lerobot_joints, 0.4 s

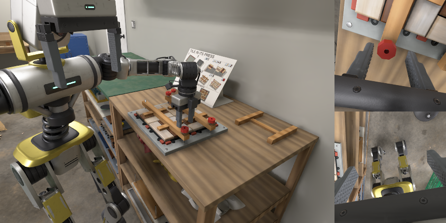R joints 152 16 -121 75 -33 100 -132, 394 -87 1258, 0 0 -100, 0 -100 0, 110. L joints 70 66 -61 115 87 -103 -151, 391 299 964, 0 0 -100, 29 96 0, 52. Torso joints 393. Base. Camera 712 -301 1364, -50 73 -46, 82 57 2
{"right_j1.pos": 151.6, "right_j2.pos": 15.8, "right_j3.pos": -120.9, "right_j4.pos": 75.1, "right_j5.pos": -32.7, "right_j6.pos": 100.4, "right_j7.pos": -132.2, "right_grip.pos": 100, "left_j1.pos": 70.0, "left_j2.pos": 66.3, "left_j3.pos": -60.9, "left_j4.pos": 114.8, "left_j5.pos": 87.0, "left_j6.pos": -103.0, "left_j7.pos": -150.9, "left_grip.pos": 47, "t1.pos": 392.8, "forward.pos": 0.0, "left.pos": 0.0, "turn_left.pos": 0.0}

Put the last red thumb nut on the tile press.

{"right_j1.pos": 151.7, "right_j2.pos": 15.8, "right_j3.pos": -120.9, "right_j4.pos": 75.1, "right_j5.pos": -32.7, "right_j6.pos": 100.4, "right_j7.pos": -132.2, "right_grip.pos": 100, "left_j1.pos": 67.7, "left_j2.pos": 87.8, "left_j3.pos": -56.0, "left_j4.pos": 120.8, "left_j5.pos": 95.1, "left_j6.pos": -100.5, "left_j7.pos": -123.4, "left_grip.pos": 47, "t1.pos": 392.7, "forward.pos": -0.1, "left.pos": 0.0, "turn_left.pos": 0.0}
